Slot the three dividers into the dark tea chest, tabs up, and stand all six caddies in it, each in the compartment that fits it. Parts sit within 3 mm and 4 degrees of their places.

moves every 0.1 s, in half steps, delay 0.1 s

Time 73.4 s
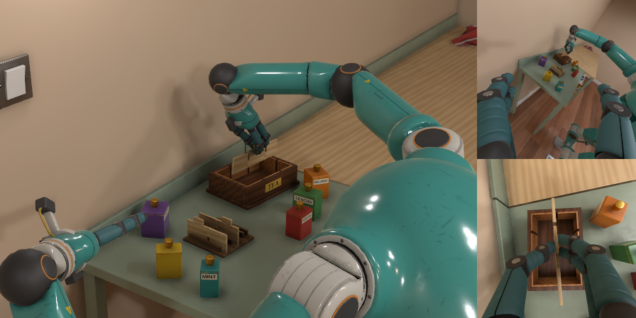C524 R509698699534586537574500433000t500492645i512508646m488508646e559640649 L445653513519528594592462493126t500575645i512426647m488426647e471695427

R498500501
hold
hold
hold
R498508501496504495500
R498514501493508490500
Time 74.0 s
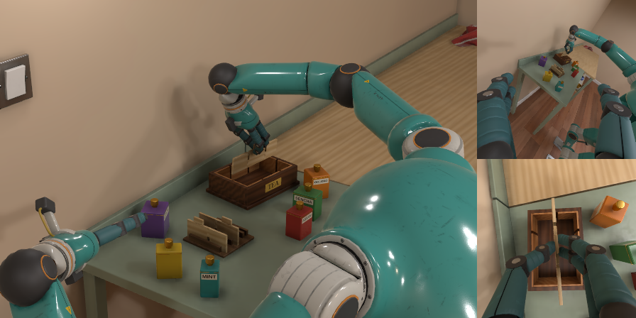C524 R509698699534586537574500432000t500492645i512508646m488508646e559640649 L445653513519528594592462493126t500575645i512426647m488426647e471695427

R499512498
R502504499499502498500
hold
R500500500
hold
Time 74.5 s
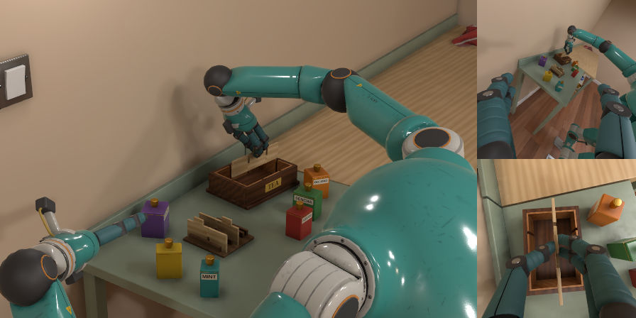C524 R509700699539586533571495430000t500492645i512508646m488508646e554643647 L445653513519528594592462493126t500575645i512426647m488426647e471695427

hold
R500500500503500500500
R502502499504500502500t500530481i500474485m500474485
R502504499
R500504500501502502500
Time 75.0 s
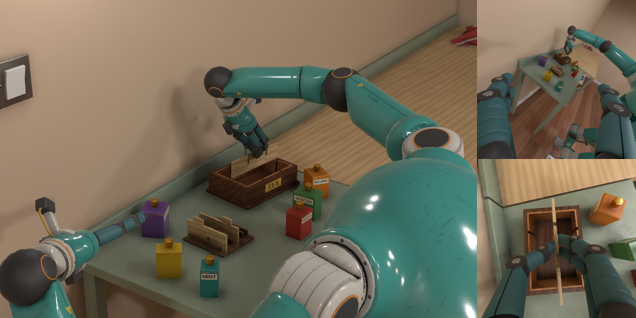C524 R509701698538586535571497430000t500492645i512508646m488508646e555642647 L445653513519528594592462493126t500575645i512426647m488426647e471695427

R500506500
R500508500
R500510500
R500510500
R500508500
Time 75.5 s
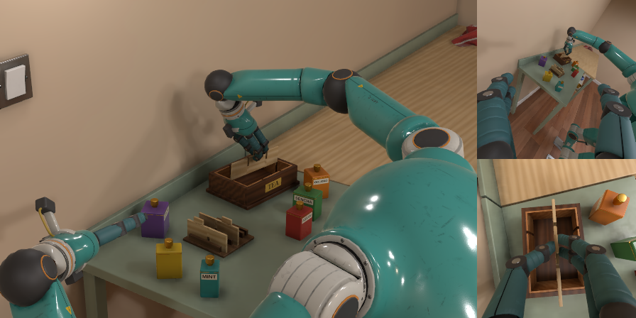C524 R509703698538586535571498429000t500492645i512508647m488508646e555643648 L445653513519528594592462493126t500575645i512426647m488426647e471695427

R500506500
hold
hold
hold
R500488500
R498476501
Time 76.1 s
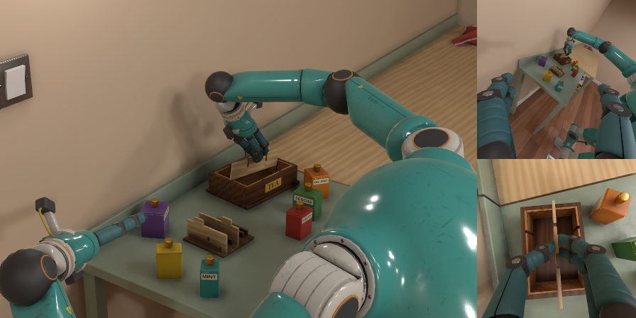C524 R509704698537586534571498429000t500492645i512508647m488507646e555644648 L445653513519528594592462493126t500575645i512426647m488426647e471695427

R498470501
R500474500
R502484499
R500494500
hold
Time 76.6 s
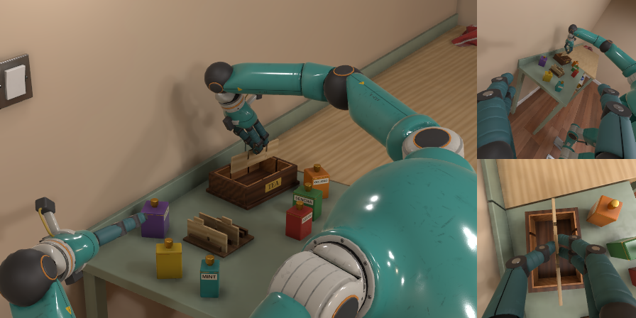C524 R509698698538586535571498429000t500492645i512508647m488507646e555641647 L445653513519528594592462493126t500575645i512426647m488426647e471695427

hold
hold
R500508500498498494500
R500518500496496491500
R500518500
R501512502
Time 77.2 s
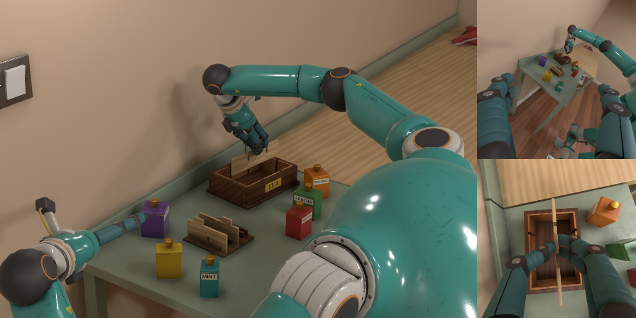C524 R509699698540585534571494430000t500492645i512508647m488507646e553642647 L445653513519528594592462493126t500575645i512426647m488426647e471695427

R500508500
R500510500
R500510500
R500510500
R500508500
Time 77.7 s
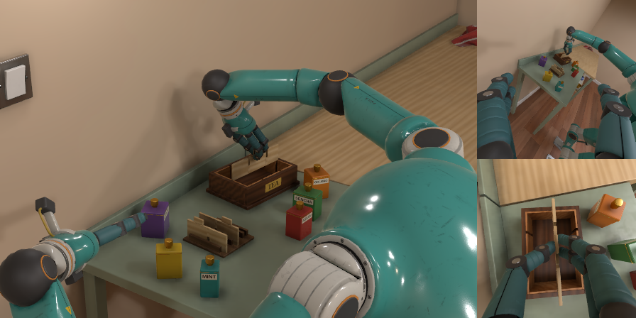C524 R509702699541585534572493430000t500492645i512508647m488507646e553644647 L445653513519528594592462493126t500575645i512426647m488426647e471695427

R501506502
R501504502
R501504502
hold
hold
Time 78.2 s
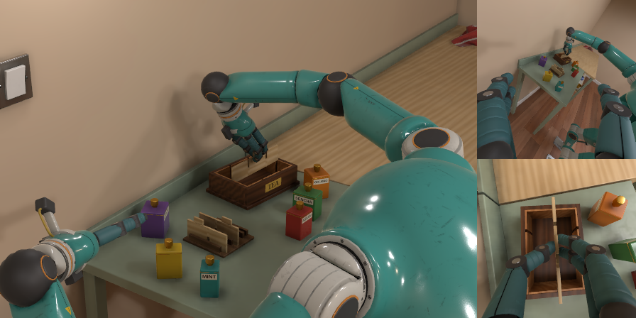C524 R509703698541585534572493431000t500492645i512508646m488508646e552644646 L445653513519528594592462493126t500575645i512426647m488426647e471695427

R502490503
R505476504
R504472502498500501500
R503476500497500500500
R501486502
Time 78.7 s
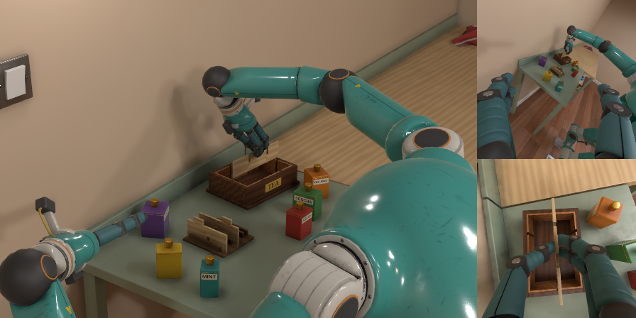C524 R509699699540585533572493431000t500492645i512508646m488508646e553643647 L445653513519528594592462493126t500575645i512426647m488426647e471695427

R500494500
R500498500
hold
hold
R496510498501502502500
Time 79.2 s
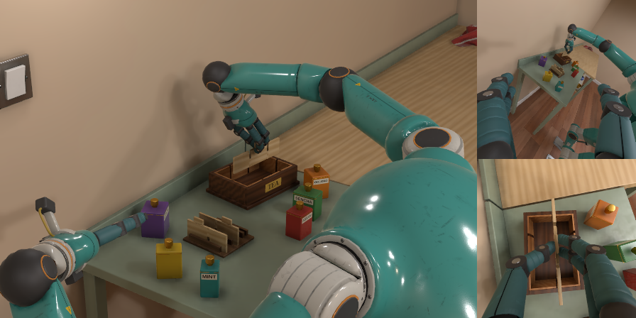C524 R510697699541585533571492430000t500492645i512508646m488508646e553642646 L445653513519528594592462493126t500575645i512426647m488426647e471695427

R495518496
R496516498
R500512500
R500510500
R500510500
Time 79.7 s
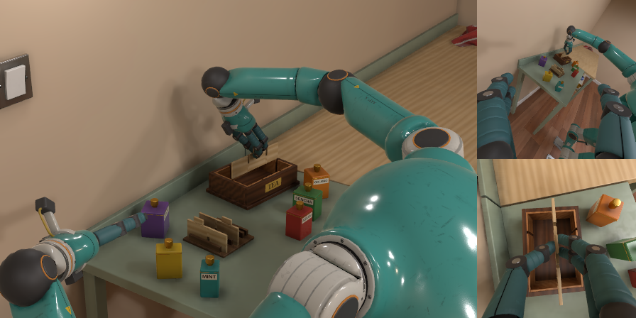C524 R509701699541585533571493430000t500492645i512508646m488508646e552643646 L445653513519528594592462493126t500575645i512426647m488426647e471695427

R500510500500500503500
R500510500
R500506500500500500500
R500506500
hold
